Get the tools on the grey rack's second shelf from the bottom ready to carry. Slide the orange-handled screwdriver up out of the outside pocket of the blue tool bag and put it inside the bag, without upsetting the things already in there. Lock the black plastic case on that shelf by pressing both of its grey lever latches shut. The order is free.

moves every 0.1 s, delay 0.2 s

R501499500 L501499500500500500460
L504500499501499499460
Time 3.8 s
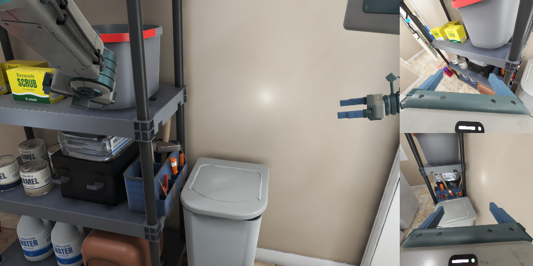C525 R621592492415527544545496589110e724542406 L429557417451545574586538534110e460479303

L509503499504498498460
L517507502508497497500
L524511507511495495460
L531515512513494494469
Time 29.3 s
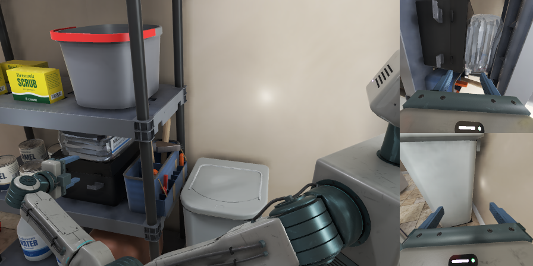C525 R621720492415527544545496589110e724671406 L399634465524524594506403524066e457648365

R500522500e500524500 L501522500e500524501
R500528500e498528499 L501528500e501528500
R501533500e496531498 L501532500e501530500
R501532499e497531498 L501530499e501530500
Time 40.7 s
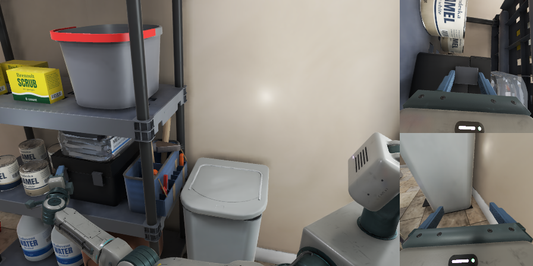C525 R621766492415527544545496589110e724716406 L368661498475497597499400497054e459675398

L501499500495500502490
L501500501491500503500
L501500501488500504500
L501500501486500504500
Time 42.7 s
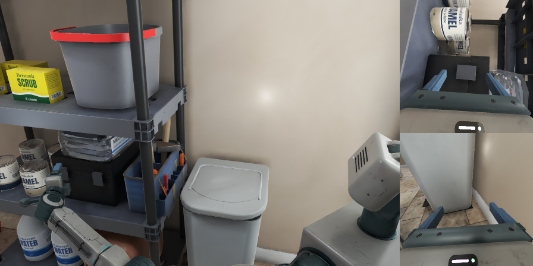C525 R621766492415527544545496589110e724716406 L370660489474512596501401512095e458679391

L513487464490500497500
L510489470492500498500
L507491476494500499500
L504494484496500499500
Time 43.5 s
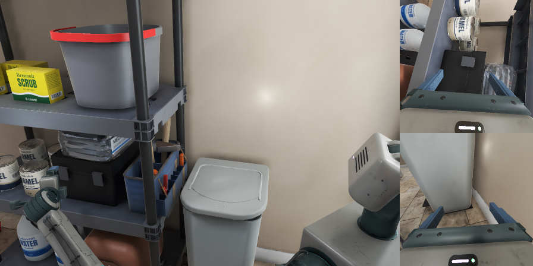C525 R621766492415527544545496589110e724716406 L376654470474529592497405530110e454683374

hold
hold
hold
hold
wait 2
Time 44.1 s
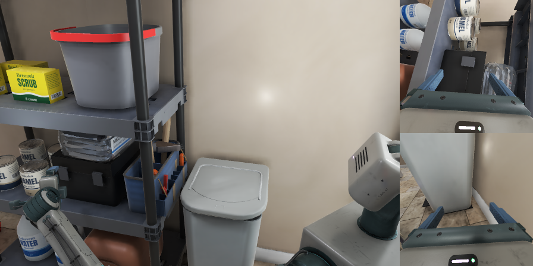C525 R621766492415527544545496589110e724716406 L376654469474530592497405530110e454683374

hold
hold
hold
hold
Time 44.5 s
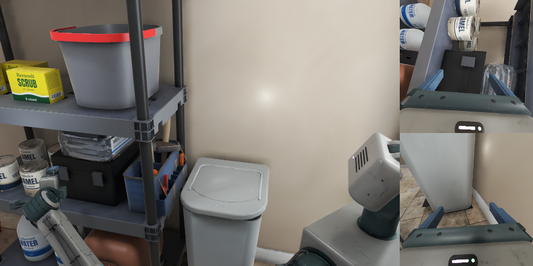C525 R621766492415527544545496589110e724716406 L376654469474530592497405530110e454683374

hold
hold
hold
hold
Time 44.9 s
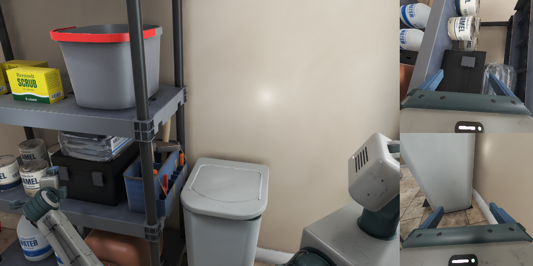C525 R621766492415527544545496589110e724716406 L376654469474530592497405530110e454683374

done
